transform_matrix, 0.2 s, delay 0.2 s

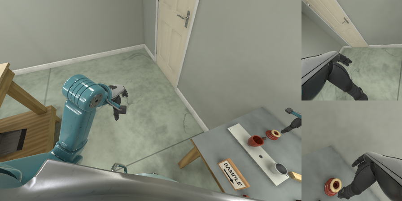R 482 -657 103, 0 -1 -100, 62 -78 1, 56, tips 15 -2 124, 15 94 125, 6 43 74. L 368 180 268, 0 0 -100, -100 0 0, 96, tips 15 12 123, 21 -106 124, 4 -106 125. Base. Camera 107 12 675, 60 10 -80, 16 -99 0
right matrix: 0.785 0.620 -0.003 0.482 0.620 -0.785 -0.013 -0.657 -0.010 0.008 -1.000 0.103; gripper: 0.056; thumb: 0.015 -0.002 0.124; index: 0.015 0.094 0.125; middle: 0.006 0.043 0.074
left matrix: 0.000 -1.000 0.000 0.368 -1.000 0.000 0.000 0.180 0.000 0.000 -1.000 0.268; gripper: 0.096; thumb: 0.015 0.012 0.123; index: 0.021 -0.106 0.124; middle: 0.004 -0.106 0.125
base: 0.000 0.000 0.000

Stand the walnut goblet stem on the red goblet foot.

right matrix: 0.571 0.821 -0.003 0.470 0.819 -0.570 -0.061 -0.636 -0.052 0.033 -0.998 0.099; gripper: 0.027; thumb: 0.015 0.019 0.124; index: 0.015 0.074 0.125; middle: 0.006 0.043 0.075
